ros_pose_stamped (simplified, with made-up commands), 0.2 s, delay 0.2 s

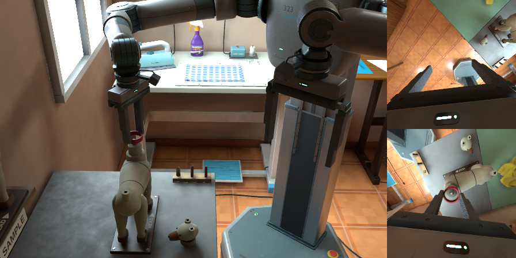R 604 -278 286, 0 0 -100, 99 15 0, 50. L 597 232 457, 0 0 -100, 0 -100 0, 128. Base. Camera 1258 498 920, -66 -54 -52, -64 77 0
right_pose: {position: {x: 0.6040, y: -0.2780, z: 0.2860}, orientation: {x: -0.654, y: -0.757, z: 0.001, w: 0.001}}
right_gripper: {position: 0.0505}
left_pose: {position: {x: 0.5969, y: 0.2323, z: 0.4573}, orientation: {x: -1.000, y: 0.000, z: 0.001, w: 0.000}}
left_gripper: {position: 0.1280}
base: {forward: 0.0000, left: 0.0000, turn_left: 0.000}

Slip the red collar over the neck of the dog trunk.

right_pose: {position: {x: 0.6030, y: -0.2777, z: 0.2738}, orientation: {x: -0.653, y: -0.758, z: -0.001, w: 0.001}}
right_gripper: {position: 0.0407}
left_pose: {position: {x: 0.5966, y: 0.2315, z: 0.4576}, orientation: {x: -1.000, y: 0.000, z: 0.001, w: 0.000}}
base: {forward: 0.0001, left: 0.0000, turn_left: 0.000}
